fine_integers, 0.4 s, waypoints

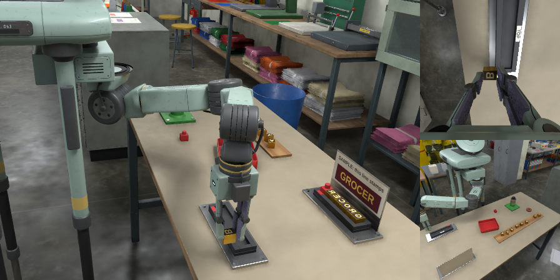R 392 -552 79, 0 0 -100, 100 -3 0, 28. Base. Camera 88 -1181 612, 33 84 -42, 94 -34 5
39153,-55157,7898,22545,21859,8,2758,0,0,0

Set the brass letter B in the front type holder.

40707,-54687,7571,22534,21872,14,1854,-5,6,0
